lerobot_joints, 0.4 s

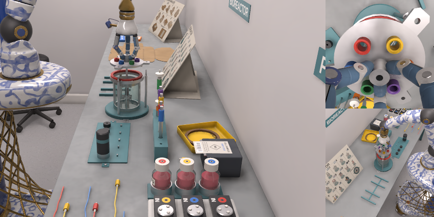R joints -43 19 -27 112 11 52 -25, 443 139 243, -1 0 -100, 82 58 -1, 18, tips 0 -17 146, 15 9 146, -14 9 146. Torso joints 579. Base. Camera 705 -1297 668, -7 91 -41, 100 9 3
{"j1.pos": -43.0, "j2.pos": 18.9, "j3.pos": -27.2, "j4.pos": 111.8, "j5.pos": 10.7, "j6.pos": 52.1, "j7.pos": -25.0, "grip.pos": 13, "thumb_x.pos": 0.0, "thumb_y.pos": -17.2, "thumb_z.pos": 146.4, "index_x.pos": 15.2, "index_y.pos": 8.8, "index_z.pos": 146.5, "middle_x.pos": -14.3, "middle_y.pos": 8.8, "middle_z.pos": 146.2, "t1.pos": 578.6, "forward.pos": 0.0, "left.pos": 0.0, "turn_left.pos": 0.0}

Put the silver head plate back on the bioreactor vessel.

{"j1.pos": -42.7, "j2.pos": 19.5, "j3.pos": -26.9, "j4.pos": 112.5, "j5.pos": 11.2, "j6.pos": 50.9, "j7.pos": -25.4, "grip.pos": 3, "thumb_x.pos": 0.0, "thumb_y.pos": 5.7, "thumb_z.pos": 133.4, "index_x.pos": -12.5, "index_y.pos": -8.1, "index_z.pos": 125.6, "middle_x.pos": 11.8, "middle_y.pos": -9.2, "middle_z.pos": 126.2, "t1.pos": 578.9, "forward.pos": 0.2, "left.pos": 0.0, "turn_left.pos": 0.0}
